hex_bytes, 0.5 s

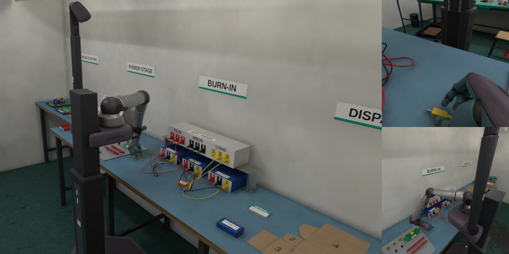R -328 860 2021, 47 82 -32, -56 0 -83, 9, tips 15 29 124, 16 64 125, 6 44 74, -10 40 66, -22 39 59. Base. Camera 887, 2 29 96, 100 -5 0

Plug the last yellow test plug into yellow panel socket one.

7DE804834800800800EAA7FB8407FA7F67D87F4800800800800800800800800800800800800
